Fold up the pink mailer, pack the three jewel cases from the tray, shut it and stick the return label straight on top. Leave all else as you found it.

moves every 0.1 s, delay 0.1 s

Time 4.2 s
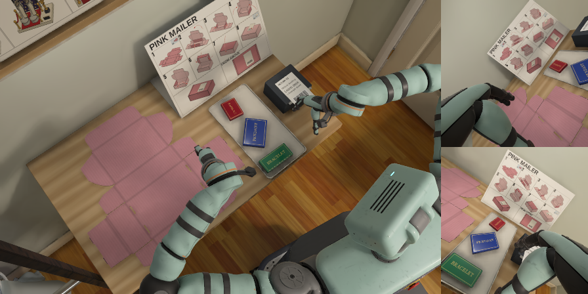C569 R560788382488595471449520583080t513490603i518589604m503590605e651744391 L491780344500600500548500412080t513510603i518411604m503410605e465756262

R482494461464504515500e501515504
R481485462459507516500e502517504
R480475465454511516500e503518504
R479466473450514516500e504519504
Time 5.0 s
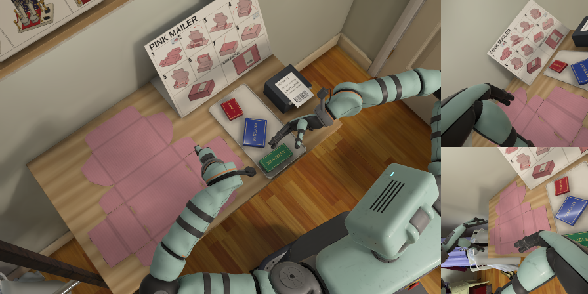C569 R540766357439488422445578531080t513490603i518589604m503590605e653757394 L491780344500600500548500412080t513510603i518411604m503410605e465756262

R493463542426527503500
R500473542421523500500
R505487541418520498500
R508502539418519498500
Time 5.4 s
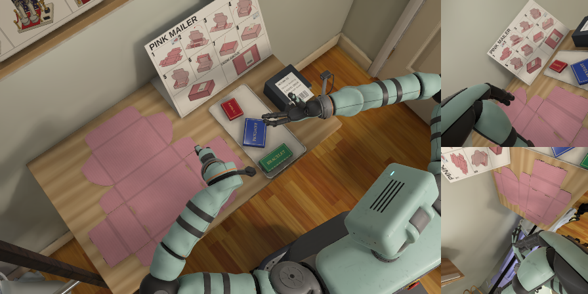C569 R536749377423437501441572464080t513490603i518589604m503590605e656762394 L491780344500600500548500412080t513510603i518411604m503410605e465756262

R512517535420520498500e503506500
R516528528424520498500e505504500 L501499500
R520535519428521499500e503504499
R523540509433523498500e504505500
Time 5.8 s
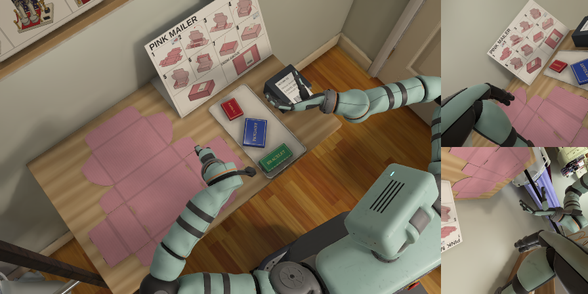C569 R541758396434492575425503434080t513490603i518589604m503590605e658765394 L491780344500600500548500412080t513510603i518411604m503410605e465756262

R525541499438524497500e503504500
R526540492444524496500e502503500
R527535488451524495500e501500499
R528531484458524494500e503502500
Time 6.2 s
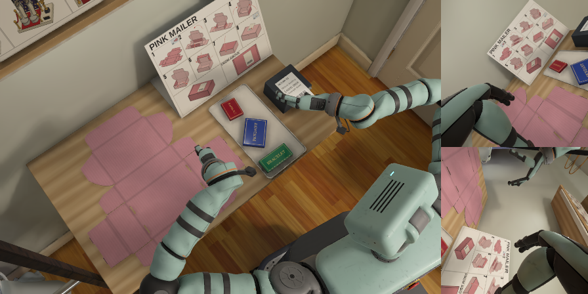C569 R552779397462566565409463485080t513490603i518589604m503590605e660767393 L491780344500600500548500412080t513510603i518411604m503410605e465756262

R528526482463523493500e503503500
R526522482469520492500e501502500
R524517484475518492500e501501500
R521513486481516493500e501502500
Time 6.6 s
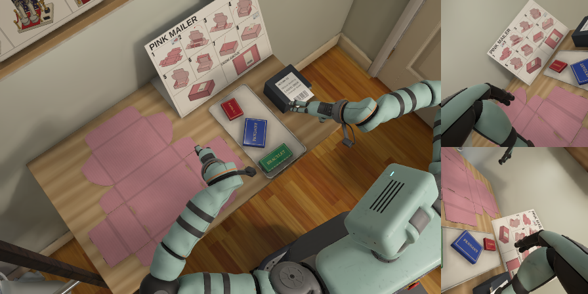C569 R564792388486595526409477535080t513490603i518589604m503590605e661768393 L491780344500600500548500412080t513510603i518411604m503410605e465756262

R518509487485513494500e501502500
R514506489489510495500e499501500
R510504492492508496500e498499500
R506501496495505497500e500500501
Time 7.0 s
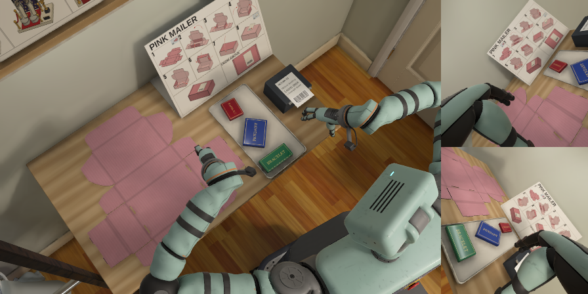C569 R573798382497600504417496556080t513490603i518589604m503590605e662769393 L491780344500600500548500412080t513510603i518411604m503410605e465756262

R503500498
hold
hold
hold
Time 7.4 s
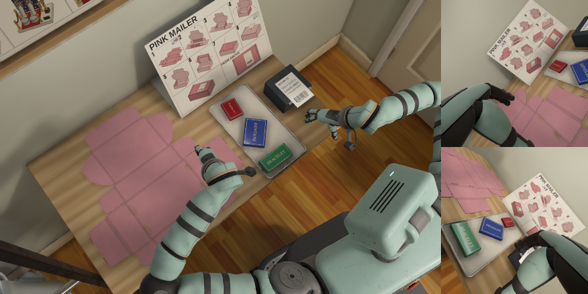C569 R574799381500600500420500560080t513490603i518589604m503590605e662768393 L491780344500600500548500412080t513510603i518411604m503410605e465756262

hold
hold
R502497499
R502497498
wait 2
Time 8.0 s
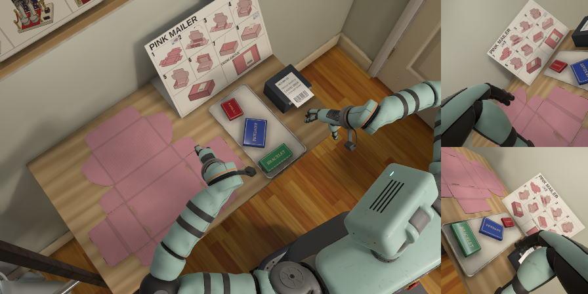C569 R574798381500600500420500560080t513490603i518589604m503590605e662768393 L491780344500600500548500412080t513510603i518411604m503410605e465756262

hold
B497506506
B492519518
B485532530
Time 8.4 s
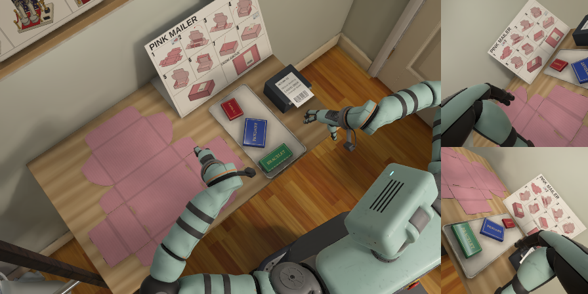C569 R573799380500600499419500558080t513490603i518589604m503590605e661768392 L490780342500600499549499413080t513510603i518411604m503410605e464756260

B480541540
B478545544
B479544542
B483537535
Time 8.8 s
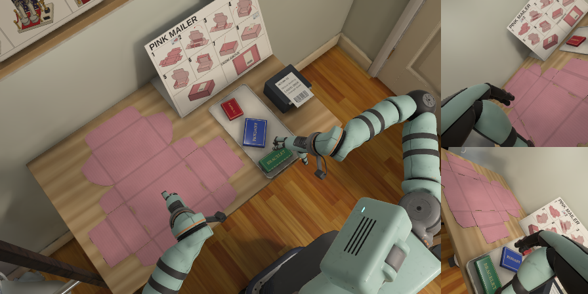C569 R547798356501600500412500548080t513490603i518589604m503590605e636767383 L469780309501600500559500419080t513510603i518411604m503410605e456756228

B489525524
B495510511
hold
hold
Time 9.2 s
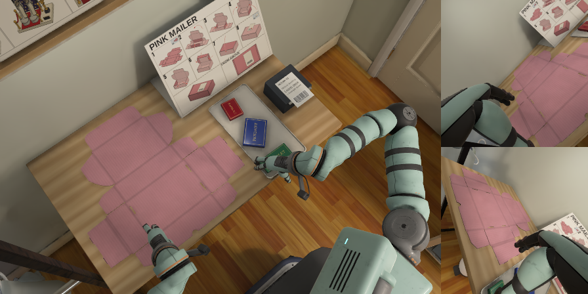C569 R536798346500600500410500543080t513490603i518589604m503590605e621768375 L462780293501600500564500423080t513510603i518411604m503410605e452756210

hold
hold
hold
hold
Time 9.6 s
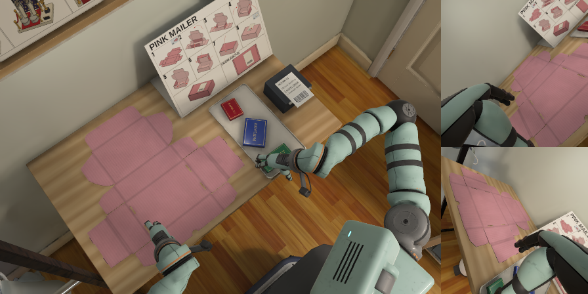C569 R537798347500600500410500543080t513490603i518589604m503590605e621768376 L463780294500600500564500423080t513510603i518411604m503410605e453756209

hold
hold
Lm500501500
Li498500500m500513500
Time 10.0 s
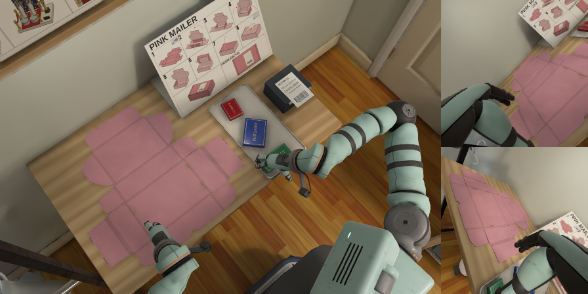C569 R537798347500600500410500543080t513490603i518589604m503590605e621768376 L463780295500600500564500423080t513510603i518411604m503410605e453756209

Li497500500m500540488
Li496500500m501546471
Li497500500m502535461
Lm502516469
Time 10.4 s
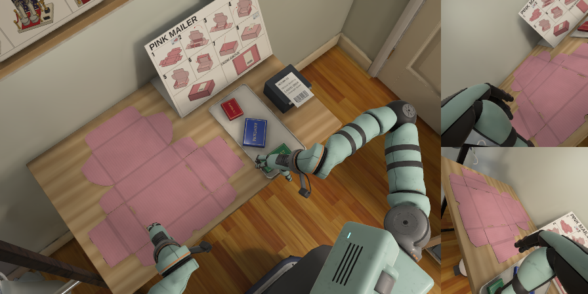C569 R537798347500600500410500543080t513490603i518589604m503590605e621768376 L463780294500600500564500423065t513510603i514411604m504455586e453756209

Li499500500m501505484
hold
hold
Rm500499500
Ri498500500m500487500
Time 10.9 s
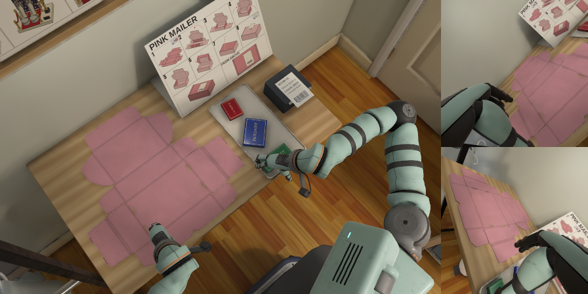C569 R537798347500600500410500543080t513490603i518589604m503590605e621768376 L463780294500600500564500423060t513510603i513411604m505464563e453756209

Ri497500500m500460488
Ri496500500m501453471
Ri497500500m502464461
Rm502484469
